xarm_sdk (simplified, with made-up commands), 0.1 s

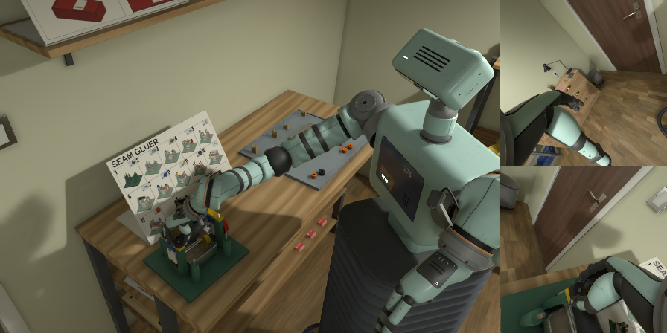R 628 -114 158, 0 1 -100, 93 -38 0, 18, tips 11 24 104, 20 55 105, 5 55 105. L 317 392 476, 0 0 -100, -94 -34 0, 81, tips 13 10 103, 18 -89 104, 3 -90 105. Base. Camera 608 659 992, -18 -77 -61, -97 23 0
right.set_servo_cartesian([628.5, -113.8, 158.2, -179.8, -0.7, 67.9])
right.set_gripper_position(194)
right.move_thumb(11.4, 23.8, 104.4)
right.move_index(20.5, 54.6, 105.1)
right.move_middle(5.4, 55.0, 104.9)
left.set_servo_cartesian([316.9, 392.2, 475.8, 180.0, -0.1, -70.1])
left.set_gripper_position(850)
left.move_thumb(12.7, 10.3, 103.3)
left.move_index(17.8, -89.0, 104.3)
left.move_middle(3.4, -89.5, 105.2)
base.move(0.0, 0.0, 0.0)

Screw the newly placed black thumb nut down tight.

right.set_servo_cartesian([629.5, -114.2, 158.7, -179.6, -0.3, 41.4])
right.set_gripper_position(40)
right.move_thumb(14.4, 34.4, 101.4)
right.move_index(19.0, 51.2, 104.1)
right.move_middle(5.4, 50.6, 103.4)
left.set_servo_cartesian([317.1, 392.2, 475.7, 180.0, -0.1, -70.1])
base.move(-0.2, 0.1, 0.0)
